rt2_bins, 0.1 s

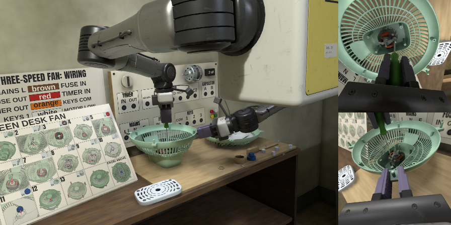R 435 -139 133, 74 62 -26, 64 -76 0, 16. L 523 -41 193, 0 0 -100, -85 53 0, 19. Base. Camera -314 591 431, 77 -60 -20, -62 -78 -6

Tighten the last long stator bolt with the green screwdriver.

0 128 128 128 128 128 128 231 128 128 128 128 128 173 223 128 128 128
